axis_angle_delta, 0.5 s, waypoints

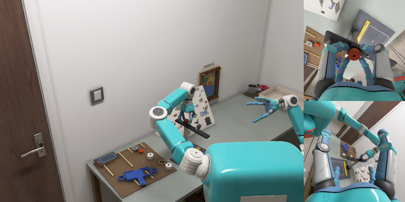R 391 -106 405, -28 96 -7, 96 28 1, 126, tips 0 -73 123, 72 0 123, 0 72 123, -72 0 123. L 551 243 252, 2 1 -100, 41 -91 0, 41, tips 0 27 123, 27 0 123, 0 -27 123, -27 0 123. Base. Camera -1064 450 1253, 88 0 -47, -1 -100 -3

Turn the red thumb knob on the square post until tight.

right position: 0.0 0.0 0.0; rotation: -0.17 -0.98 -0.12 0.1
left position: 0.0 0.1 0.1; rotation: -0.01 -0.01 1.00 62.8; gripper: 4.1; thumb: 0.0 0.0 0.0; index: 0.0 0.0 0.0; middle: 0.0 0.0 -0.1; ring: 0.0 0.0 0.0
base: 0.0 0.0 0.0
